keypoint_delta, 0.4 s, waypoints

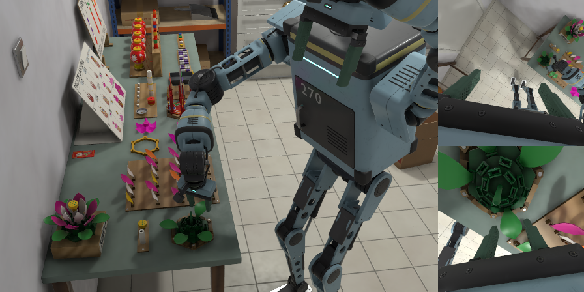R -62 1032 1096, 7 98 18, -92 0 39, 48. L 182 372 757, -18 98 -11, -52 0 85, 110. Base. Camera 1084, 0 59 81, 100 0 0

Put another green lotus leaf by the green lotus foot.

R498365496499501499499500499
